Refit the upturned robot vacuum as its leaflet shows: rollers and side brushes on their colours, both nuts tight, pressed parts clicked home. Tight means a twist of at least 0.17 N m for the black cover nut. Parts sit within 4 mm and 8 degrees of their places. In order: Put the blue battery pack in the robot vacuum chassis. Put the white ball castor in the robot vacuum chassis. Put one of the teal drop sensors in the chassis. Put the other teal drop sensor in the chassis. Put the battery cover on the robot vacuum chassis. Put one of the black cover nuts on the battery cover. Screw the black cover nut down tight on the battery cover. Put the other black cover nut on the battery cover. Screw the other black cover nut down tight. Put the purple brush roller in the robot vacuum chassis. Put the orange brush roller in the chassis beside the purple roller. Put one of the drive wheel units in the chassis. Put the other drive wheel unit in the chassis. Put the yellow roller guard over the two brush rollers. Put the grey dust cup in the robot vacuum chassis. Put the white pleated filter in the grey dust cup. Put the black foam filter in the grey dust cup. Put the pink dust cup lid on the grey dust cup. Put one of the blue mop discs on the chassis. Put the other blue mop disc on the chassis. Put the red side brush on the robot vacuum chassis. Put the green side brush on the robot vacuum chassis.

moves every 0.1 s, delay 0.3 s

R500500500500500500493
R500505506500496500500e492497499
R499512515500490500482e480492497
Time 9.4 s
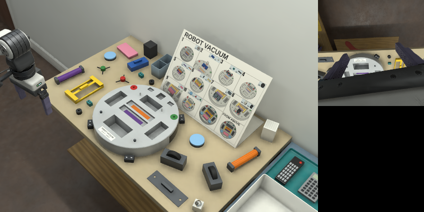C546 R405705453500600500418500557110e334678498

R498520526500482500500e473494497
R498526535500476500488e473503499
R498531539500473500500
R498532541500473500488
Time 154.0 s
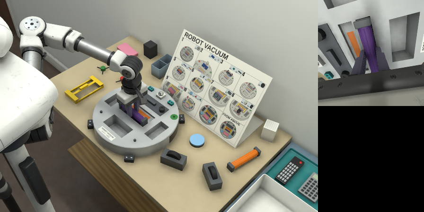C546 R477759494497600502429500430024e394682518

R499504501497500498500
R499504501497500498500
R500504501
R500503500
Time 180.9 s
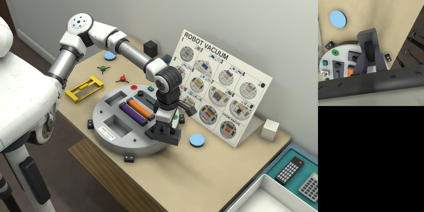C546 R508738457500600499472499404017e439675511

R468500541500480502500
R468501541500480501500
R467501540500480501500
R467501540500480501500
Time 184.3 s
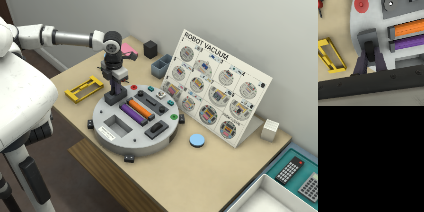C546 R458752518497600497570500429017e371686512

R499505500
R500505500
R500505500
R500505500
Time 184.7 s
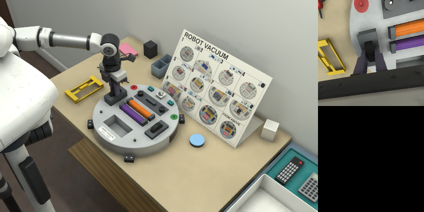C546 R458754518500600500570500429017e369687511

R500505500
R500505500
R500505500
R500505500
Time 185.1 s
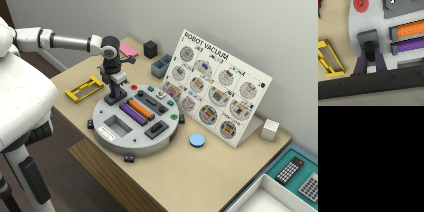C546 R458756518500600500570500429017e369688512

R500505500
R500508500
R500510500
R500513500
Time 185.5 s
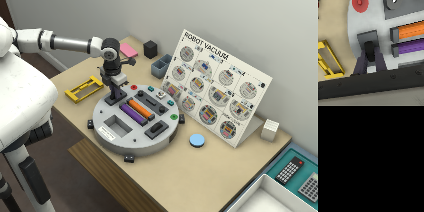C546 R458758518500600500570500429017e369688512

R501500501
R500500501
hold
hold
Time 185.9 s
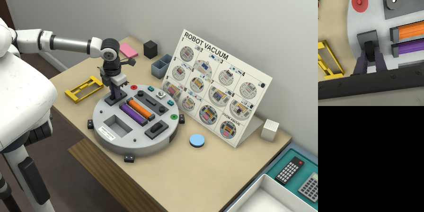C546 R458758517500600500570500429017e369689512

R500500500
hold
hold
hold
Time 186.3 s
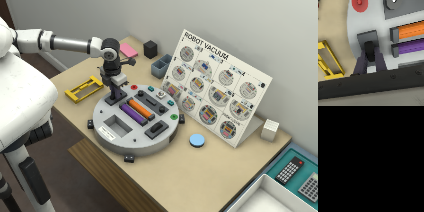C546 R458758518500600500570500429017e369689512

R499499500
R499498500
hold
hold
R500499500
R500500500500500501510
R499500500500500501506
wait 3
R500501500500500500500
R501499500
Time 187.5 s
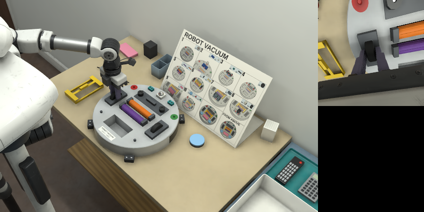C546 R458758518500600500570500429027e369688512

R500489499
R498478501500500500504
R489473507
R479476515500500500507
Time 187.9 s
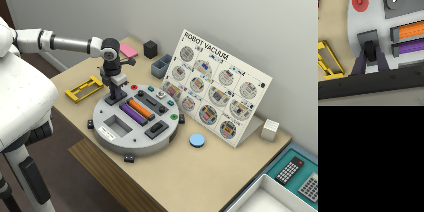C546 R458758518500600500570500429023e369688512

R468489523
R462503527500500500508
R459511528
R459514528
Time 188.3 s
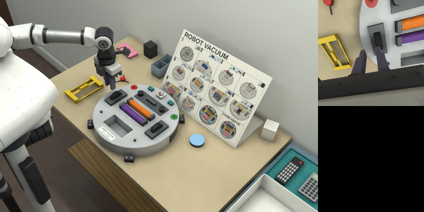C546 R451748522500600500570500429023e364684508

R460515528
R462516527
R467518523500500501500
R474519518
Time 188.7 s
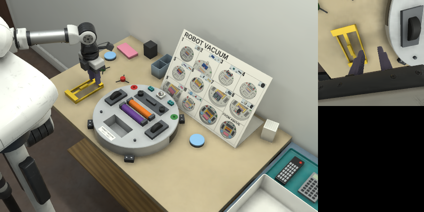C546 R434752534500600500570500429031e352687501

R484518511
R492515505
R497508502
hold
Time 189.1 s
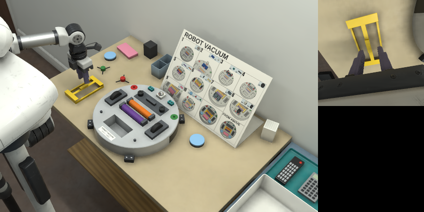C546 R421760543500600500570500429031e345692496

hold
R501508500500499500500
R502516499
R502518499e500513502
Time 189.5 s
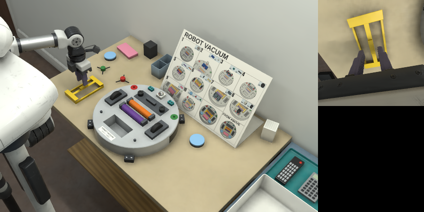C546 R419763543499600500570500429031e344694495

R501514500501500499469
R500508500
R500502500500500500500
hold
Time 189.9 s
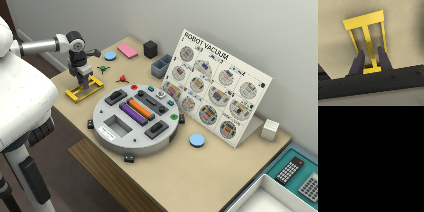C546 R420769543500600500571500429031e344697496

hold
hold
R500498500
R501487499500501500500
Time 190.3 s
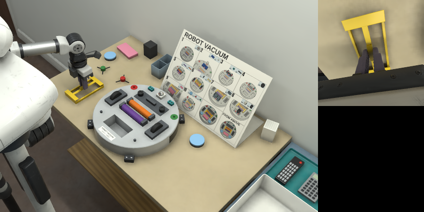C546 R420771543500600500571500429011e344698496

R504474497500503500500
R512464490500509500500
R522459482500517500500
R529459477500522500500
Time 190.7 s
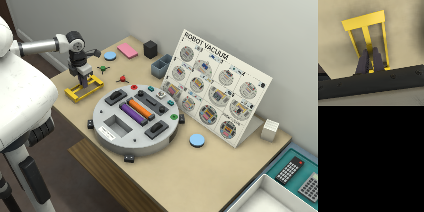C546 R420767543500600500570500429011e344697496

R532463475499523500500
R534472474499525500500
R536481472500527500500
R537489471500528500500
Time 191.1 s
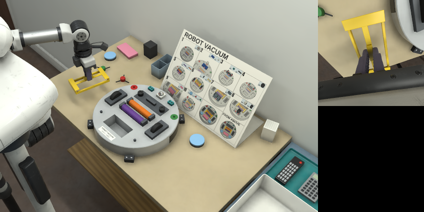C546 R430750535500600501549501413011e347689497

R537495471500528500500
R537498471499528500500
R538499471499528500500
R538499471500528500500
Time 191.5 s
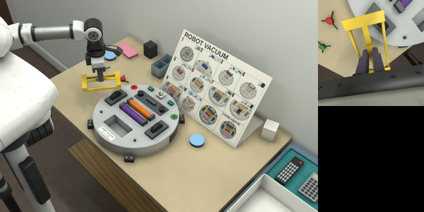C546 R446742523500600501511501401011e356684504

R537499471500528500500
R537499471500528500500
R536501471500527500500
R532507474500524500500
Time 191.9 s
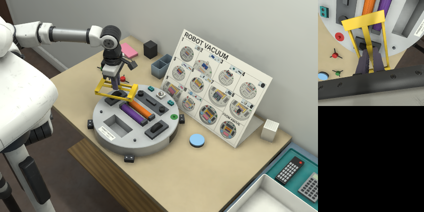C546 R463741511500600500469500405011e371684512

R527513479500520499500
R517517488499513499500e520513506
R507517495e508514504
R501511499500501500500
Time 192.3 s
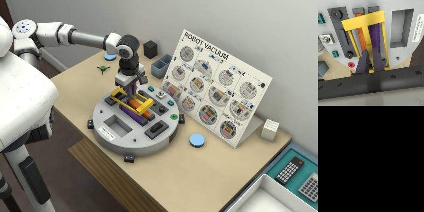C546 R477743500500600500435500424011e388685518

R500503500
hold
hold
hold
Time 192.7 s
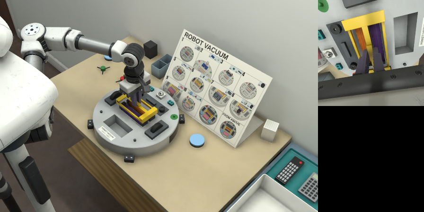C546 R480749497500600500429500429011e393690520

R500502500
R499504500
R499504500
R500504501499500499500
R500505501
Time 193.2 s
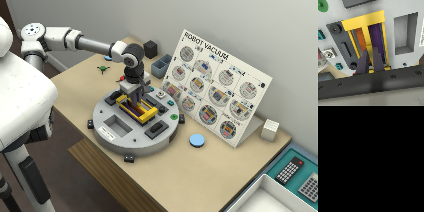C546 R480750497500600500429500429011e393690520

R500505501
R500505500
R500505500
R500506500
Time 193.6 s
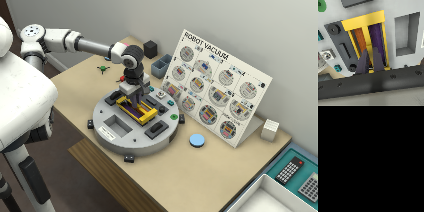C546 R480752498501600499429500429011e392691520

R500506500
R500505500
R500505500
R500506500
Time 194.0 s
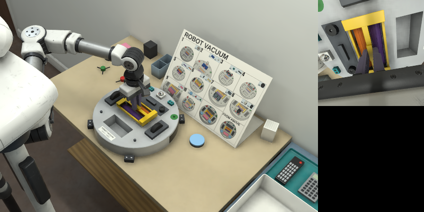C546 R480754498501600499429500429011e393692520

R500506500
R500507500
R500510500
R500512500
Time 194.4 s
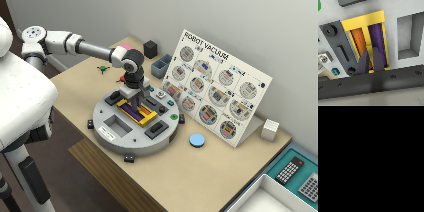C546 R480756498501600500429500429011e393693520

R501501501
R500500501
R500500501500500500500
hold
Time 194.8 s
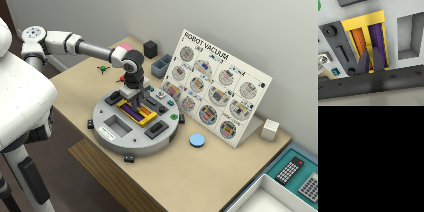C546 R480756497501600500429500429011e393693520

hold
hold
R500499500
R500498500
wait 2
R500499500
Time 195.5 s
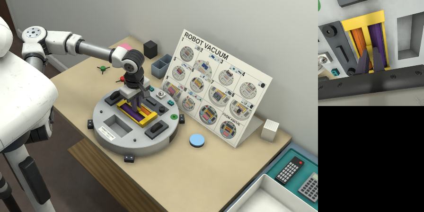C546 R480756497501600499429500429011e393693520

R500500500500500500510
R500500500500500500506
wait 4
R500498500
R500487501
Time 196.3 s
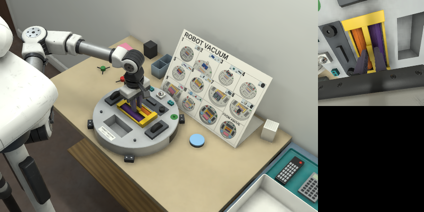C546 R480756497501600499429500429018e393693520

R500477503500497500500
R502478511500487500500
R504486521500478500500
R506494526500473500500
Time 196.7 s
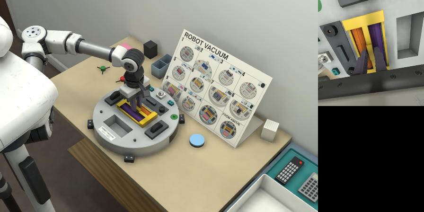C546 R480754498501600499429500429017e393692520

R506499527500472500500
R505501526500472500500
R505501526500472500503
R506500526500472500500
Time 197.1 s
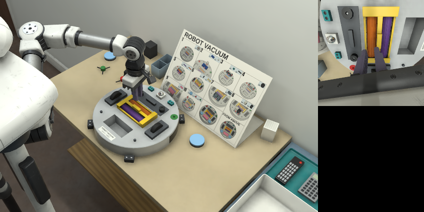C546 R482747505501600499452500412017e392688519

R506500526500472500500
R505501526501472500500
R505501527501472500500
R505501527500472500500
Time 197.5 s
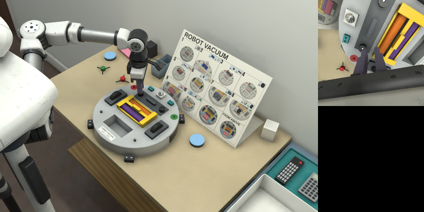C546 R484747517500600499492499400017e394686519

R506500526500472500500
R505500526500472500500
R505501526501472499500
R505501526501472499500
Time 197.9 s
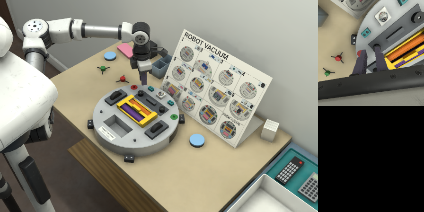C546 R486748528500600499534499406020e396685520

R505500526500472500500
R506500527500473500500
R506501527501473500503
R505501526501472500500
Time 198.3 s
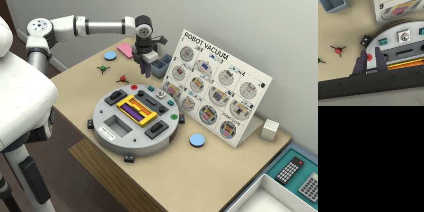C546 R488748540501600500570499429020e400685520

R505500526500472500500
R506500526500472500500
R507501525500472500500
R508501524501472500500
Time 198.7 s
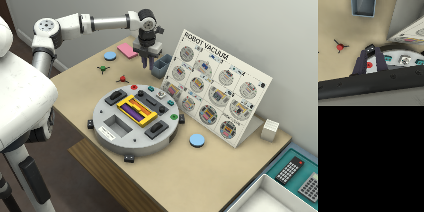C546 R490749551500600500593500464020e406685520

R510501524501472500500
R512502522501472499500
R515502520500472499500
R517503519500472500500
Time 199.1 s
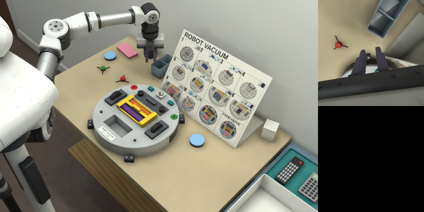C546 R493749562500600499600500506023e414686520

R520503517501473500500
R519505515501475500500
R517508513500478500500
R512513509500485500500
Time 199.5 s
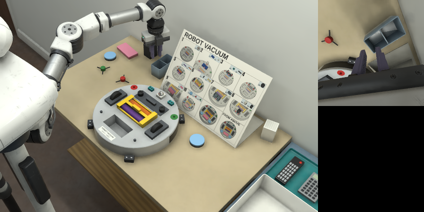C546 R499750571500600499588501547023e426689519

R507515505501492500500
R502510502
hold
R500500500
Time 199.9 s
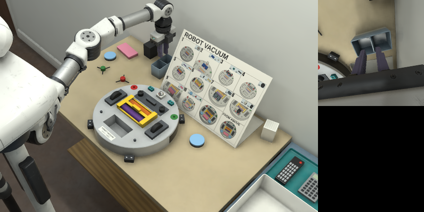C546 R506754577500600499569501572023e440694516

hold
R500502500
R499509499500500499500
R499517499
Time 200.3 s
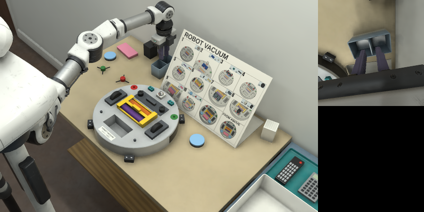C546 R506756577500600500568500574023e441695515

R499522500
R500523500
R500519500
R500514499500500500477
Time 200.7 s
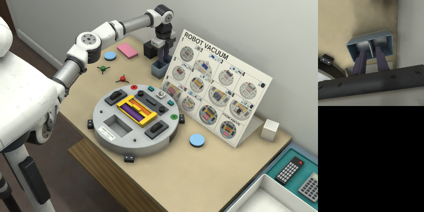C546 R506761577500600500568500574023e439696516

R500507500
hold
hold
hold
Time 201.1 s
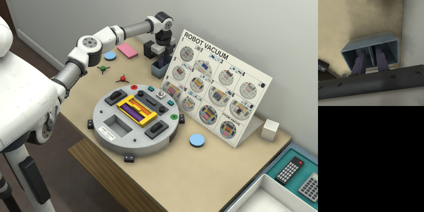C546 R506769577500600500567500574022e439700517

hold
R500498500
R499488499
R496475497
R485467489
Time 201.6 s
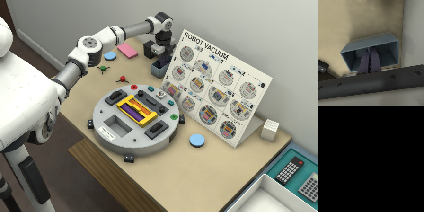C546 R506769577500600500568500574002e439701516

R473467479500501500500
R467469470500504500500
R468472463499509501500e447477504
R474476457498517502500e456482500
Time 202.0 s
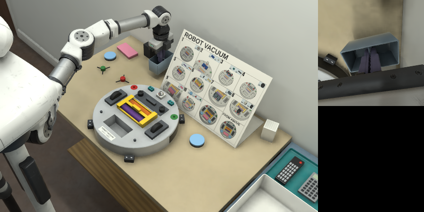C546 R502758574501600501568499574002e433695518

R479480454498524502500e464482497
R482483451498527501500
R481487449498527501500
R481491448497528501500
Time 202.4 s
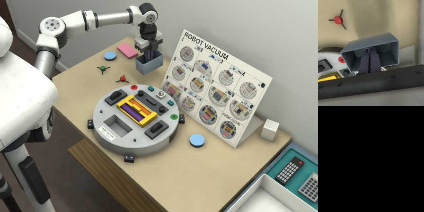C546 R490746557500600500580500560002e410684520

R481493448497528501500
R481495447498528501500
R481497447498529501500
R481498448497529501500
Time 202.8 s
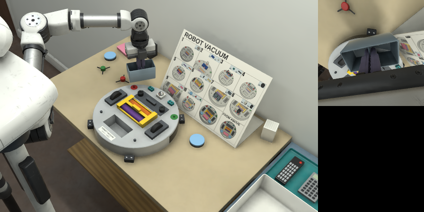C546 R482741535499600498597501523002e396677517

R481498448497528501500e485504498
R481498448497528501500
R482499448497529500500
R482500448497529500500
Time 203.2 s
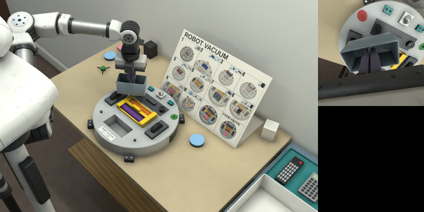C546 R474740513497600497598502481002e387676515

R482503450497527500500
R486515461497521500500
R491526474498514500500
R496527487499507500500
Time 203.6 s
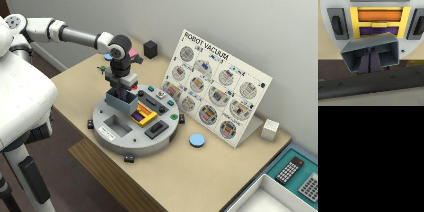C546 R467739490496600496582501443002e382677514

R499520495
R500510499
R500503500
hold
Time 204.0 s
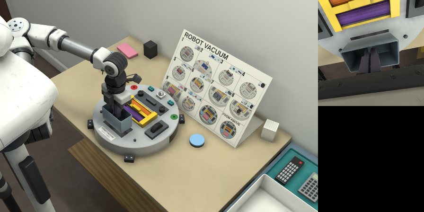C546 R463749481495600495571500429002e382682516

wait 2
R500502501499501501500
R499505501
R500505500
R500504500
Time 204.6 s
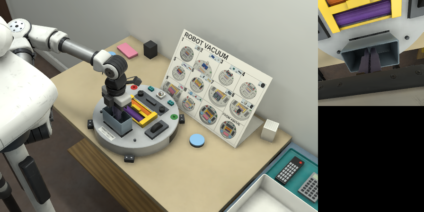C546 R463751481495600494570500429002e383683516

R501503501
R501502501
R501503501
R501504501
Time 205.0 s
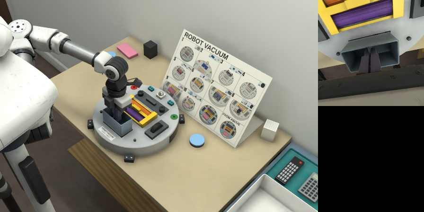C546 R463753481494600494570500429002e383684517

R500503500501500499500
R499502499503500497500e496503499
R499502499504500496500
R499502499504500496500
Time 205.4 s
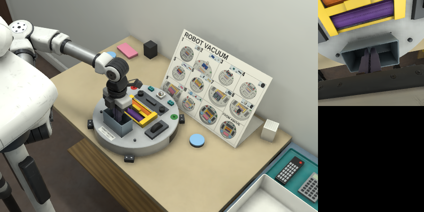C546 R464754481494600493570500429002e384685517

R499503499
R499505500
R500506500
R500505500
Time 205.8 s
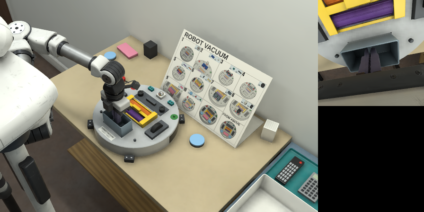C546 R463755481499600499570500429002e382685516

R500505500
R500505500
R500506500
R500506500
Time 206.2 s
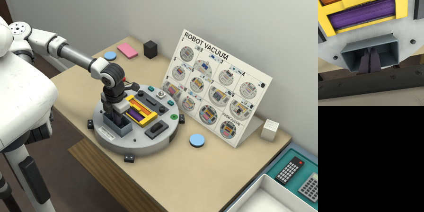C546 R463758481499600499570500429002e382686517

R500505500
R499505500
R499505500
R500505500
